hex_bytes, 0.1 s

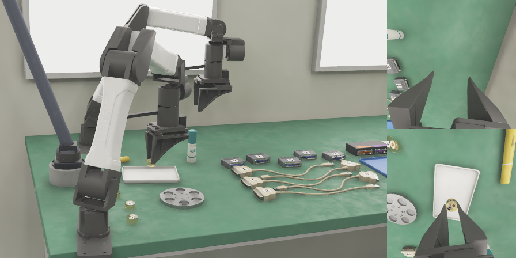R -89 528 1432, -1 100 -1, -47 1 88, 24. L 35 457 1750, 1 100 0, -17 0 98, 75. Camera 583, 1 29 96, 100 -5 0

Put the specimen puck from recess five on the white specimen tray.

7FE80284C800800800D13800800800800800800000
